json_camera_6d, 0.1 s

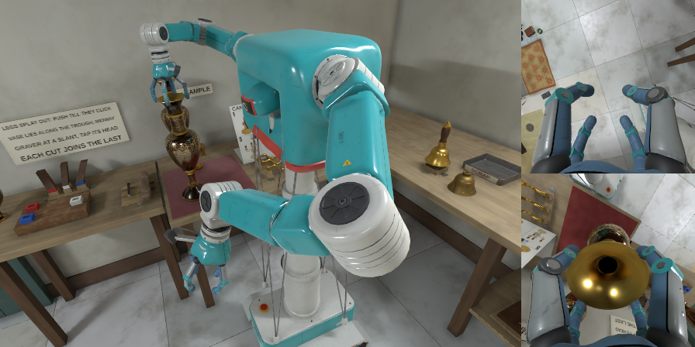R -332 -282 1063, 9 84 53, -99 10 0, 102, tips 0 -59 124, 57 0 124, 0 56 124, -57 0 124. L -125 238 645, -23 88 41, -73 -44 52, 56, tips 0 35 123, 34 0 123, 0 -34 123, -34 0 123. Base. Camera 735, -9 -84 -53
{"right": {"position": [-0.332, -0.282, 1.063], "rotation": [0.052, 0.527, -0.848, -0.995, 0.103, 0.004], "gripper": 0.102, "thumb": [0.000, -0.059, 0.124], "index": [0.057, 0.000, 0.124], "middle": [0.000, 0.056, 0.124], "ring": [-0.057, 0.000, 0.124]}, "left": {"position": [-0.125, 0.238, 0.645], "rotation": [-0.641, 0.177, -0.746, -0.730, -0.439, 0.523], "gripper": 0.056, "thumb": [0.000, 0.035, 0.123], "index": [0.034, 0.000, 0.123], "middle": [0.000, -0.034, 0.123], "ring": [-0.034, 0.000, 0.123]}, "base": [0.000, 0.000, 0.000]}

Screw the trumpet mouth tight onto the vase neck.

{"right": {"position": [-0.331, -0.283, 1.062], "rotation": [-0.425, 0.511, -0.747, -0.902, -0.168, 0.398], "gripper": 0.087, "thumb": [0.000, -0.040, 0.124], "index": [0.027, 0.000, 0.123], "middle": [0.000, 0.026, 0.122], "ring": [-0.027, 0.000, 0.123]}, "left": {"position": [-0.125, 0.238, 0.645], "rotation": [-0.641, 0.177, -0.747, -0.730, -0.439, 0.523], "gripper": 0.056, "thumb": [0.000, 0.035, 0.123], "index": [0.034, 0.000, 0.123], "middle": [0.000, -0.034, 0.123], "ring": [-0.034, 0.000, 0.123]}, "base": [0.000, 0.000, 0.000]}
